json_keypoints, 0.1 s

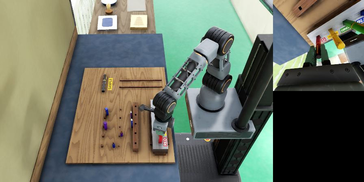R 364 292 147, 1 0 -100, -36 -93 0, 16. Base. Camera 466 934 1088, 0 -68 -73, -100 0 -1
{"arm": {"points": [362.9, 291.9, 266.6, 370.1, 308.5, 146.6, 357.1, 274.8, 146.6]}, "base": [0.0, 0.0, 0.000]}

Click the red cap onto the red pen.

{"arm": {"points": [362.5, 290.7, 271.7, 367.1, 300.0, 151.7, 360.0, 281.3, 151.7]}}
